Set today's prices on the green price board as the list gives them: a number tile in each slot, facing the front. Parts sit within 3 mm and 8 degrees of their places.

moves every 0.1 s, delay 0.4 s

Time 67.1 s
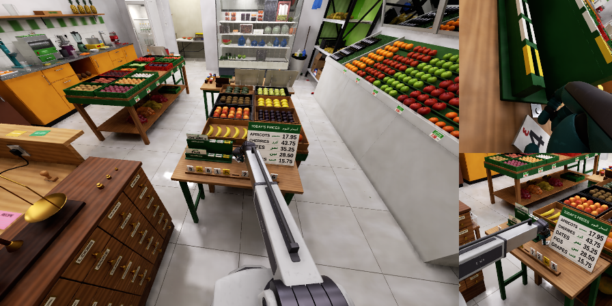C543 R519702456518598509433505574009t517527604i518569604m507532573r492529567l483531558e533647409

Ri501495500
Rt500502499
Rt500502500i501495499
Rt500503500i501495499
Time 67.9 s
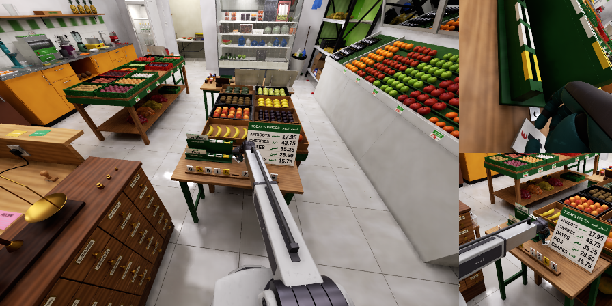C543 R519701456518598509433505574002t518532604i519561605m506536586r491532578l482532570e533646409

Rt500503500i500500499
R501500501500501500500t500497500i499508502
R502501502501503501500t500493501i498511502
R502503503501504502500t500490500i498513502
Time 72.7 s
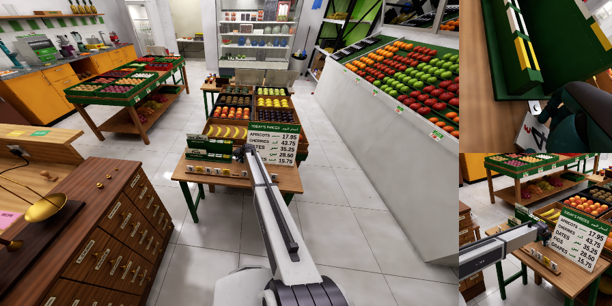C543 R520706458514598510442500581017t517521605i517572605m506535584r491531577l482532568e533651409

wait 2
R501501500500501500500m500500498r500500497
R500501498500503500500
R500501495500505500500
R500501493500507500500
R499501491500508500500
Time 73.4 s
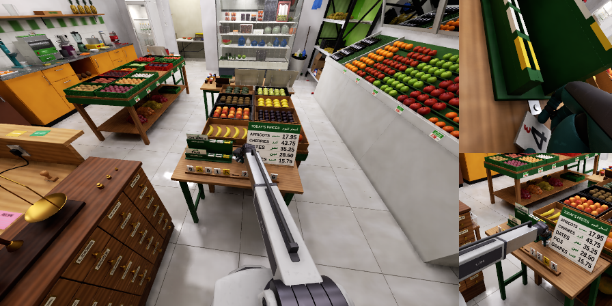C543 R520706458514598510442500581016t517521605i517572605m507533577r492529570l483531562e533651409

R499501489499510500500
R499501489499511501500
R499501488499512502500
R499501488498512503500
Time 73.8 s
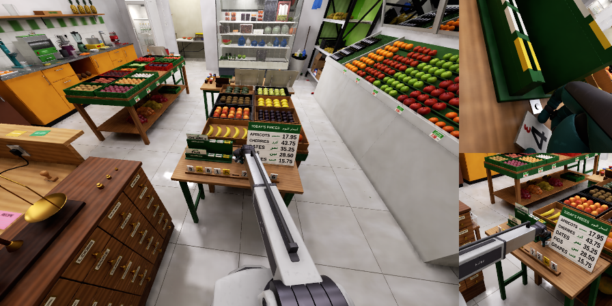C543 R520706457514598510446499584016t517522605i517573605m507533576r492529569l483530561e532651406

R499501488498512504500
R499501488498512505500
R500501488498512506500
R499501488498511506500
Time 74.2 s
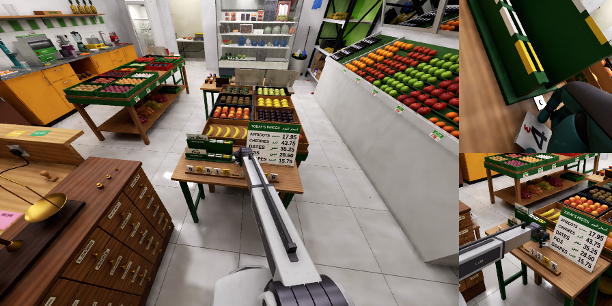C543 R519706451514599507463499593016t517522605i517573605m507533576r492529569l483530561e528651400

R499501489498510505500
R499501490499510504500
R499501492499509503500
R499501493499507502500
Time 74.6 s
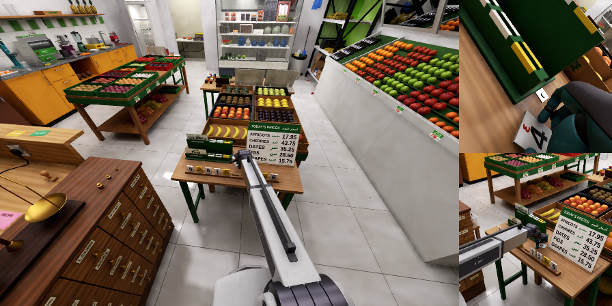C543 R518706446507600502480499598016t517522605i517573605m507533576r492529569l483530561e527651394

R499501495499505501500
R500501497
R501501500500501500500
R501501501
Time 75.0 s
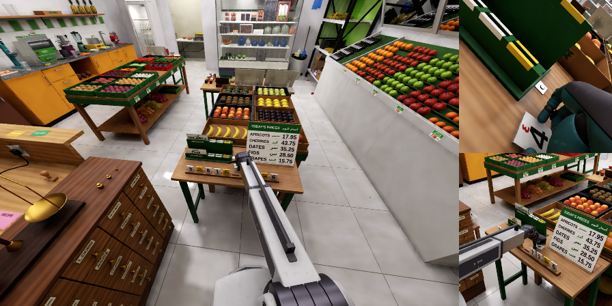C543 R517706441501600501495499600016t517522605i517572605m507533576r492529569l483530561e525650390

hold
hold
R501501501499501500500
R501501500499504500500
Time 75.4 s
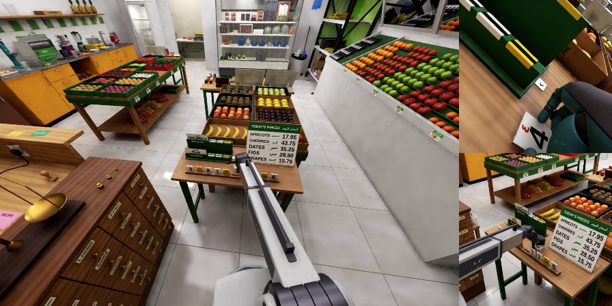C543 R517706440500600500500500600016t517522605i518572605m507533576r492529569l483530561e524650388

R500501500500508500500
R500501500500512500500
R500500500499515500500
R500501500499517500500
R500501501500518500500
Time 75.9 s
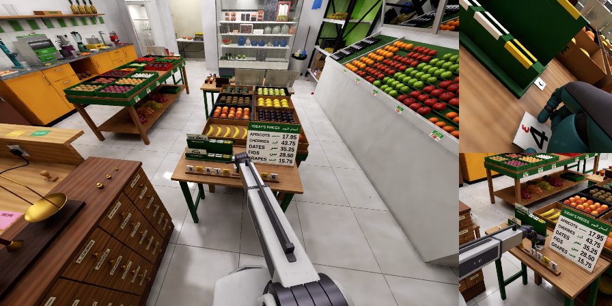C543 R517706440500600500503500600016t517522605i518572605m507533576r492529569l483530561e523650388

R500501500500519500500
R500501500499519500500
R500501500499519500500
R500501500499519500500
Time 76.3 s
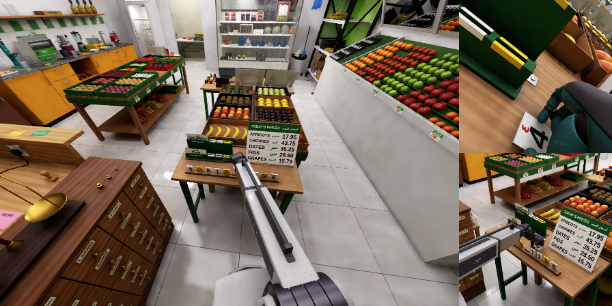C543 R517706439500600500524500597016t516522605i518572605m507533576r492529569l483530561e518650388

R500501500499519500500
R500501500500519500500
R500501500500519500500
R500501501499518500500t501502499i500497500
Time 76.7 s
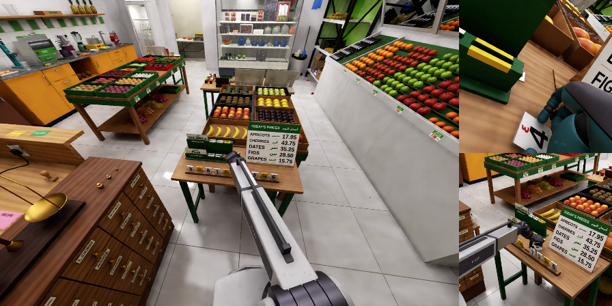C543 R516706439500600500550500586015t516522605i518572605m507533576r492529569l483530561e511650390

R500501501499518500500t501502499
R501500500500497500500t500502499i500498500
Rt500502499i500498500
Rt500502500i500498500
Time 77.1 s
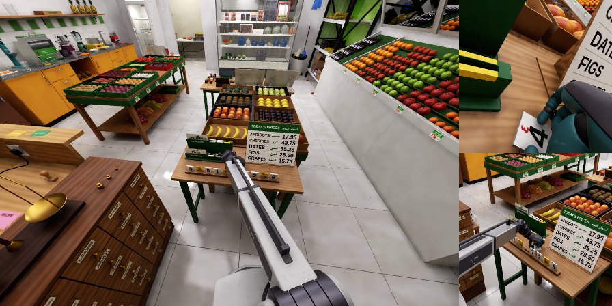C543 R516706439499600501573500568011t517525604i518569604m507533576r492529569l483530561e505651393

Rt500502500i500497500
Rt500502500
Rt500503500i500497500
hold
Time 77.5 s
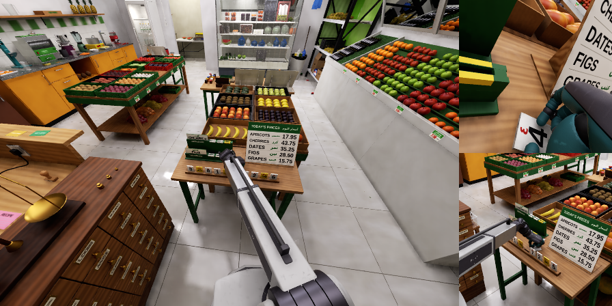C543 R516705438500600501576500565007t517527603i518567604m507533576r492529569l483530561e504650394

Rt500503500i500497500
Ri500498499
Rt500503499i500498499
Ri500498499
Rt500502500i500498500
Rt500501502m500503511r499502509l499502510
Rt500503501i500496500
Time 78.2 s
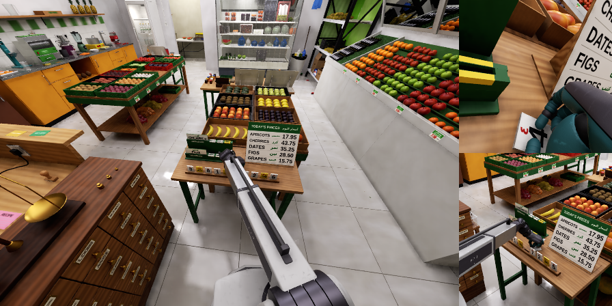C543 R516706439499600501576500565000t517533603i519561603m507533576r492529569l483530561e504650394

Rt500504501l499502508
Rt500504500i500496500
Rt500503500i500496499
R501499501t500497500i499505501
R501497501t500492500i498509502
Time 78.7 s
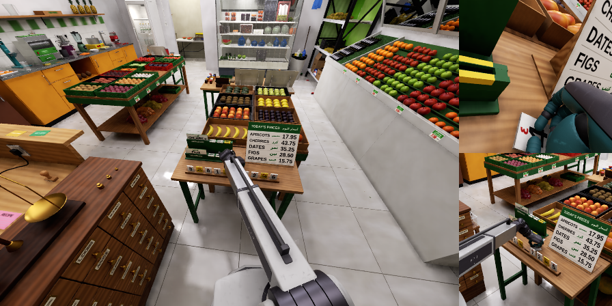C543 R516706439499600501576500565000t517535604i519559603m507535584r491531576l482531568e504651394

R501496500500499500500t500489501i498512502
R500496501500496500500t500489500i499511501
R500498502500493500500t499489501i499511500
R501499503500490500500t499489503i499511500
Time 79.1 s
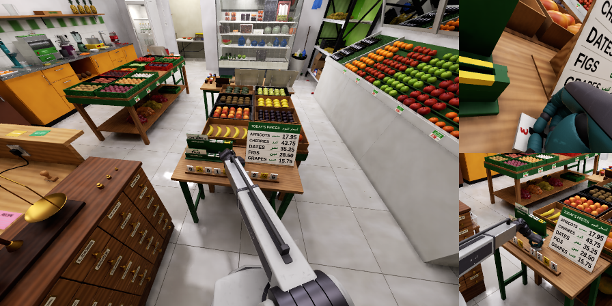C543 R516705439499600501576500565000t517539604i519555603m507536586r491531579l482532570e504650394

R501498503500489500500t498488503i498511503
R500498503500490500500t499491503i498508504
R500499503500491500500
R501499502500493500500
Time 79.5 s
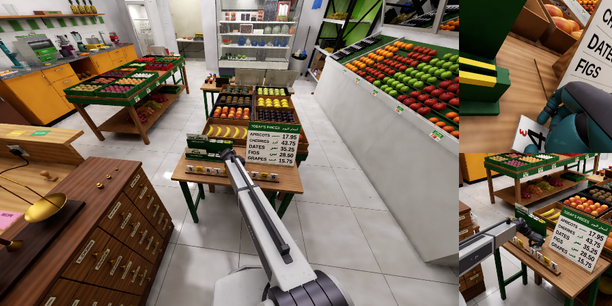C543 R516704439500600501570500571015t517524605i517572605m507536586r491531579l482532570e505649393

R501499501500496500500
hold
hold
hold
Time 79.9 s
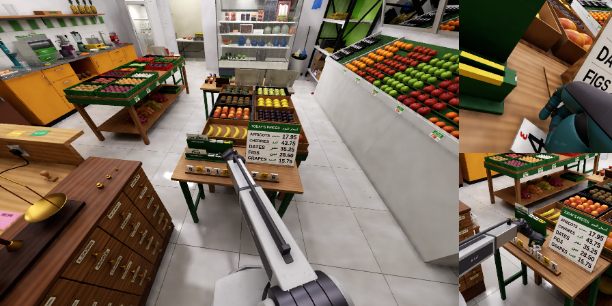C543 R516703440500600500559500581030t516514608i515581609m507536586r491531579l482532570e508649392

hold
R500502499
R499503498
R499504499
R500504500
R500504500500500501500
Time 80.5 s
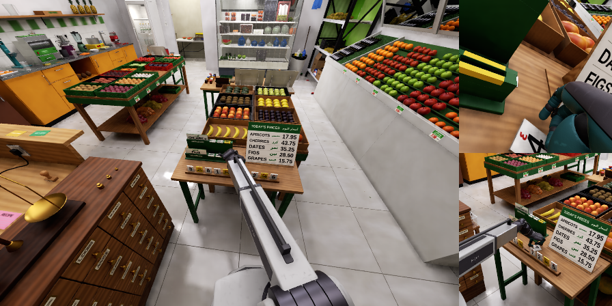C543 R516703440500600500557500582030t516513608i515582609m507536586r491531579l482532570e509648392

R500504500
R501505500
R501500500
hold
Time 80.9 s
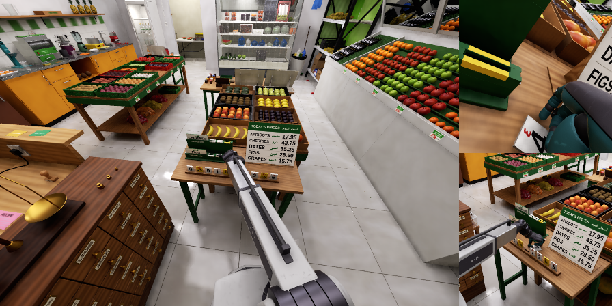C543 R515705440500600500557500582030t516513608i515582609m507536586r491531579l482532570e508650392

hold
hold
hold
hold
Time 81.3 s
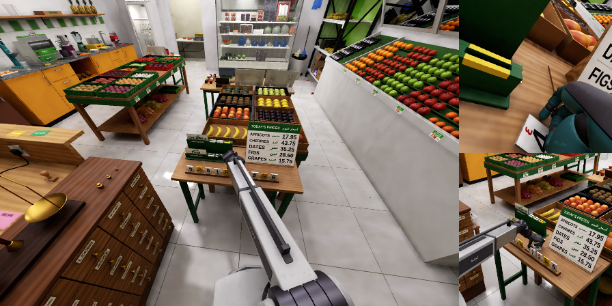C543 R515706440500600500557500582030t516513608i515582609m507536586r491531579l482532570e508651391

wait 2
R501501501
hold
R501502500i500501500
hold
Rt500502499i500499498
Rt501506497i501495496
hold
Rt501505498i501496498
Rt501504498i501496499
Rt501504498i501495500
Rt500504499i500495500
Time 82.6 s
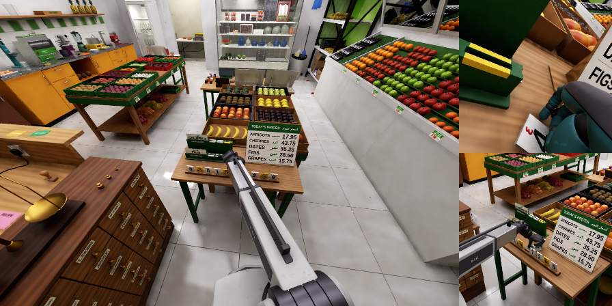C543 R515706440500600500557500582027t516515607i516580607m507536586r491531579l482532570e509651391

Rt500501500i500499500
Rt500503499i500498499m500500498r500499497l501500499
R501502501t500504499i500497499m500498496r500499496l501499496
Rt500505499i500496499m500498496l502499496
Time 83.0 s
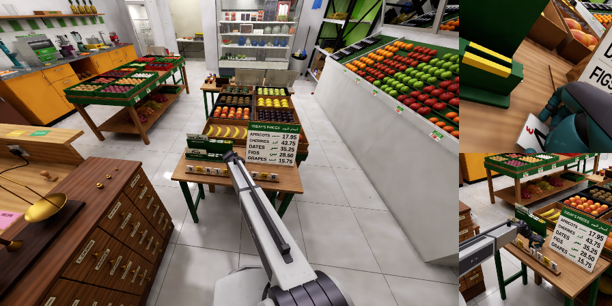C543 R515706440500600500557500582019t517521605i517575605m507536586r491531579l482532570e509651391

Rm500498496r500499496l502499496
Rm500498496r500499496l501500496
Rm500499496r500499496l501499496
Rm500499496r500499496l501499496
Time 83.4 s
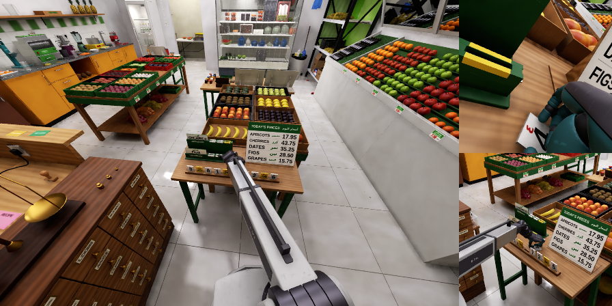C543 R515706440500600500557500582017t517522604i517574605m507536586r491531578l482532569e509651391

R501502500m500499496r500499496l501500497
hold
Rm500500497r500499496l500501499
hold
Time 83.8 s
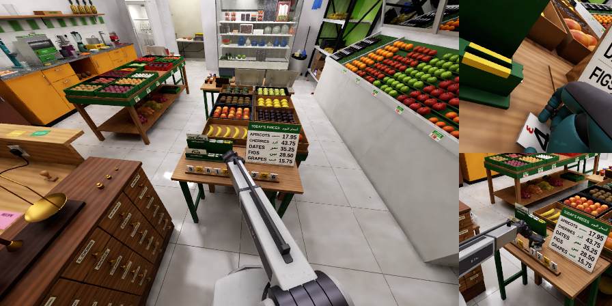C543 R515706440500600501557500582016t517522605i517573604m507533580r491530573l483531563e508651392

R501500501
Rm500500498r500500497
R501499500
R501497500
R500495501
R500494501
R501493500
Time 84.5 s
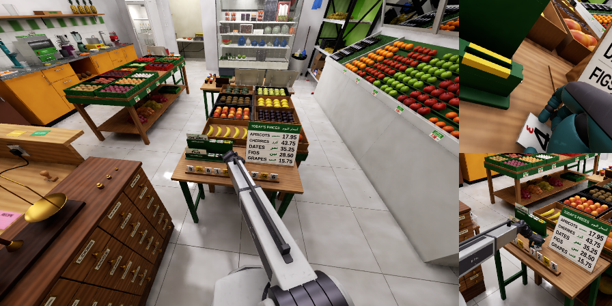C543 R515706440500600500557500582015t517522605i517574605m507532574r492528568l483531559e509651391

R501493500
R501493500
hold
hold
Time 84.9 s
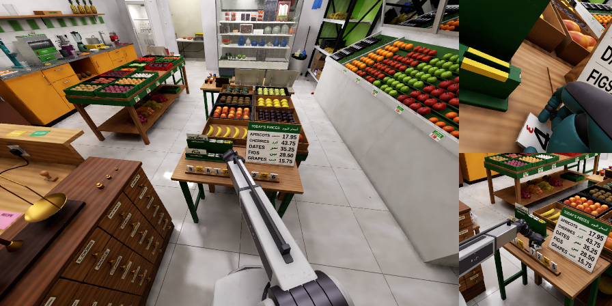C543 R515704440500600500557500582015t517523605i517574605m507532573r492528567l483531559e508649391

hold
R501496501
R501491501
R501486500499503500500
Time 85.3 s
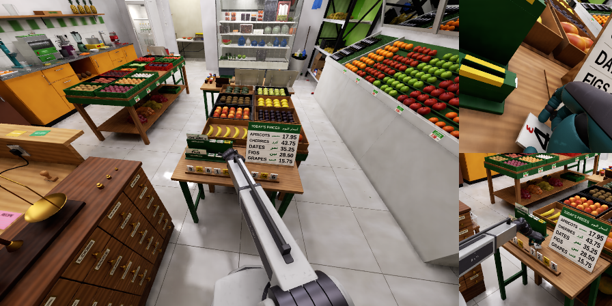C543 R515702440500600500557500582015t517523605i517574605m507532573r492528567l483531559e509647391

R501484500499507500500
R500484500500512500500
R500484501500515500500
R501487501500516500500
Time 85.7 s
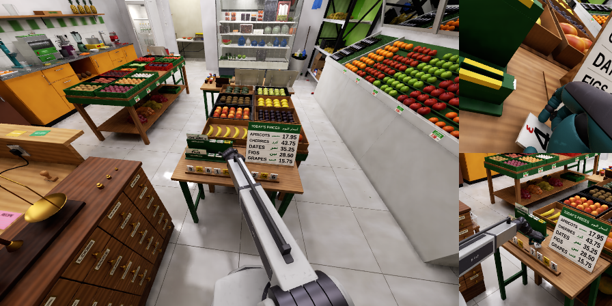C543 R515700440500600500557500582015t517523605i517574605m507532573r492528567l483531559e509645391

R501488501500516500500
R501489500499516500500
R501490500499516500500
R501490499499516499500
